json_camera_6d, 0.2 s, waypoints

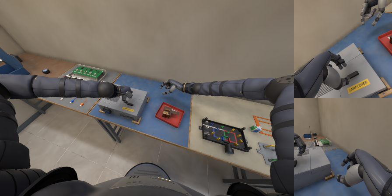R 112 -55 691, -71 46 53, -37 -89 27, 16, tips 15 25 125, 15 69 126, 7 43 74, -10 40 66, -21 39 60. L -121 8 632, 7 61 79, -30 76 -57, 31, tips 15 -24 124, 24 -70 126, 6 -70 125, -10 -40 66, -22 -39 59. Base. Head 4 50. Camera 631, 0 -64 -77
{"right": {"position": [0.112, -0.055, 0.691], "rotation": [-0.596, 0.004, -0.803, -0.371, -0.888, 0.271], "gripper": 0.016, "thumb": [0.015, 0.025, 0.125], "index": [0.015, 0.069, 0.126], "middle": [0.007, 0.043, 0.074], "ring": [-0.010, 0.040, 0.066], "little": [-0.021, 0.039, 0.060]}, "left": {"position": [-0.121, 0.008, 0.632], "rotation": [0.951, 0.199, -0.235, -0.301, 0.764, -0.571], "gripper": 0.031, "thumb": [0.015, -0.024, 0.124], "index": [0.024, -0.070, 0.126], "middle": [0.006, -0.070, 0.125], "ring": [-0.010, -0.040, 0.066], "little": [-0.022, -0.039, 0.059]}, "base": [0.000, 0.000, 0.000], "head": [0.073, 0.877]}

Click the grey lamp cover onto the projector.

{"right": {"position": [0.111, -0.055, 0.691], "rotation": [-0.596, 0.004, -0.803, -0.371, -0.888, 0.271], "gripper": 0.016, "thumb": [0.015, 0.025, 0.125], "index": [0.015, 0.069, 0.126], "middle": [0.007, 0.044, 0.074], "ring": [-0.010, 0.040, 0.066], "little": [-0.021, 0.039, 0.060]}, "left": {"position": [-0.147, -0.027, 0.628], "rotation": [0.949, 0.153, -0.276, -0.265, 0.862, -0.433], "gripper": 0.032, "thumb": [0.015, -0.024, 0.124], "index": [0.024, -0.070, 0.125], "middle": [0.006, -0.070, 0.125], "ring": [-0.010, -0.040, 0.066], "little": [-0.021, -0.039, 0.059]}, "base": [0.000, 0.000, 0.000], "head": [0.073, 0.876]}
